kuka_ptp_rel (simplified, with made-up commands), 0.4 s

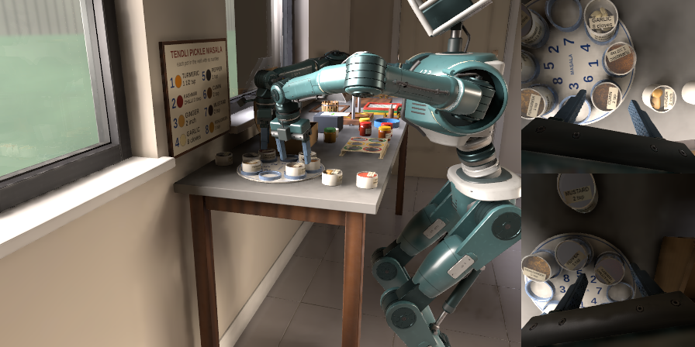R joints 101 13 -107 60 -75 81 44, 589 -88 71, 4 1 -100, 0 -100 -1, 76. L joints 107 28 -112 87 -60 72 -71, 484 87 68, -13 -21 -97, -85 52 0, 76. Torso joints 321. Base. Camera 449 1401 431, 10 -95 -30, -99 -10 -3

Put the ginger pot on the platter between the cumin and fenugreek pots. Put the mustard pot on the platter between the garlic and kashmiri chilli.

R: PTP_REL {A1 4.60, A2 -1.64, A3 -2.23, A4 3.54, A5 -8.23, A6 -7.86, A7 11.68}
L: PTP_REL {A1 6.12, A2 2.82, A3 -0.10, A4 9.05, A5 -1.67, A6 3.50, A7 -2.38}
